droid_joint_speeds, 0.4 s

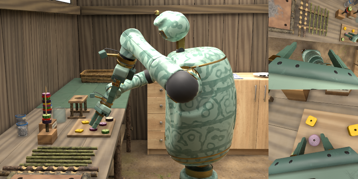R joints 71 60 -80 115 -146 62 19, 533 -229 45, 50 25 -83, 45 -89 0, 50. L joints -9 96 59 139 -99 105 22, 350 285 327, 37 -23 -90, -8 -97 21, 110. Torso joints 272. Base. Camera 180 1533 586, 7 -98 -19, -100 -7 -1

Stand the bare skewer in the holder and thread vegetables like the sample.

[-0.05, -0.02, -0.01, -0.04, -0.03, -0.05, 0.02, 0.55, 0.00, 0.00, 0.00, 0.00, 0.00, 0.00, 0.00, 0.00, 0.000, 0.000, 0.000, 0.000]
